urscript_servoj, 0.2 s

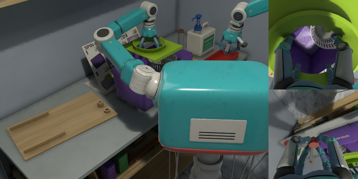R joints 160 48 -130 119 -41 45 173, 381 -95 309, 26 12 -96, 30 93 20, 21, tips 0 -17 122, 18 0 122, 0 17 122, -17 0 122. L joints 89 63 -62 90 -80 104 5, 500 286 261, 0 1 -100, 73 -68 0, 120, tips 0 66 124, 67 0 124, 0 -67 124, -68 0 124. Torso joints 387. Base. Camera -936 163 961, 82 13 -55, 12 -99 -5
servoj([2.7838, 0.8335, -2.2668, 2.0695, -0.7144, 0.7868, 3.0117]) # right
rq_move(213) # right
set_thumb([0.000, -0.017, 0.122]) # right
set_index([0.018, 0.000, 0.122]) # right
set_middle([0.000, 0.017, 0.122]) # right
set_ring([-0.017, 0.000, 0.122]) # right
servoj([1.5575, 1.1014, -1.0762, 1.5633, -1.4023, 1.8133, 0.0840]) # left
rq_move(13) # left
set_thumb([0.000, 0.066, 0.124]) # left
set_index([0.067, 0.000, 0.124]) # left
set_middle([0.000, -0.067, 0.124]) # left
set_ring([-0.068, 0.000, 0.124]) # left
set_torso([0.387])
set_base([0.000, 0.000, 0.0000])

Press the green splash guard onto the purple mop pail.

rq_move(243) # right
set_thumb([0.002, 0.010, 0.103]) # right
set_index([-0.022, -0.005, 0.087]) # right
set_middle([0.010, -0.017, 0.096]) # right
set_ring([0.012, -0.007, 0.102]) # right
servoj([1.5866, 0.9522, -1.1036, 1.4264, -1.4461, 1.7924, 0.0940]) # left
rq_move(0) # left
set_thumb([0.000, 0.076, 0.120]) # left
set_index([0.095, 0.000, 0.109]) # left
set_middle([0.000, -0.088, 0.114]) # left
set_ring([-0.087, 0.000, 0.114]) # left
set_base([0.000, 0.000, 0.0002])
